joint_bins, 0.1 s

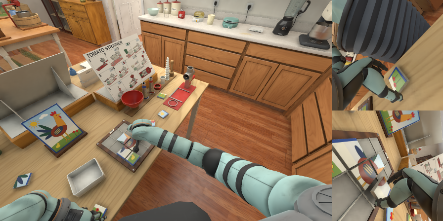R joints 42 7 -46 77 27 -73 28, 527 27 46, 26 -25 -93, 72 70 1, 32, tips 13 8 105, 12 67 105, 5 37 53. L joints 15 75 -57 127 100 -47 -79, 222 211 32, 25 -15 -96, 51 86 0, 47, tips 13 1 104, 13 -80 106, 5 -37 62. Torso joints 315. Base. Camera 103 -17 645, 67 -17 -72, -23 -97 1

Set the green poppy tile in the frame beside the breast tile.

127 128 127 127 127 130 128 53 128 128 128 128 128 128 128 128 128 127 126 127 125 127 129 126 141 127 125 128 128 130 128 128 128 128 128 128 128 128
